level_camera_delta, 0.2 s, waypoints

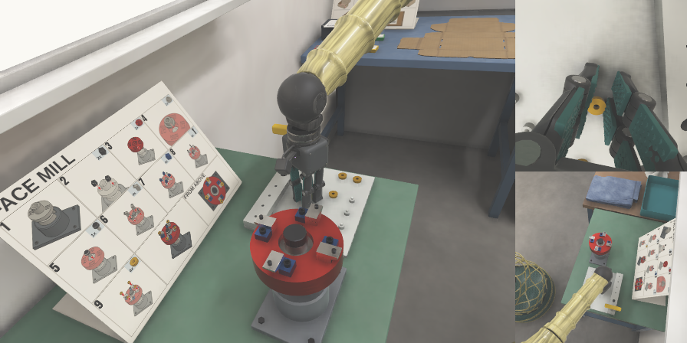R 42 495 544, 0 100 0, -54 0 84, 18. Base. Camera 522, -8 61 79, 99 14 0

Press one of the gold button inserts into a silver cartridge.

R500500500500500500482 B500500500
